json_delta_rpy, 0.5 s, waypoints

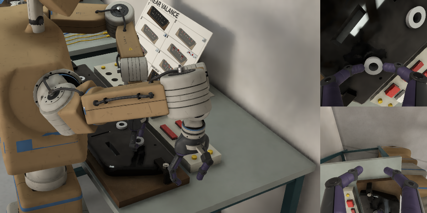R 339 -304 157, 0 0 -100, -100 1 0, 45, tips 0 -32 146, 0 30 146. L 316 30 53, 12 15 -98, 58 79 19, 34, tips 0 26 130, 0 -25 130. Base. Camera -155 -1245 1031, 33 78 -52, 93 -37 4

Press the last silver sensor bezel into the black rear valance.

{"right": {"position": {"x": 0.2, "y": 0.2, "z": 0.0}, "thumb": {"thumb_x": 0.0, "thumb_y": -0.7, "thumb_z": 0.1}, "index": {"index_x": 0.0, "index_y": 0.6, "index_z": 0.2}}, "left": {"position": {"x": -0.6, "y": 2.2, "z": -0.3}, "grip": 0.15, "thumb": {"thumb_x": 0.0, "thumb_y": -2.0, "thumb_z": -0.6}, "index": {"index_x": 0.0, "index_y": 3.0, "index_z": -1.2}}}
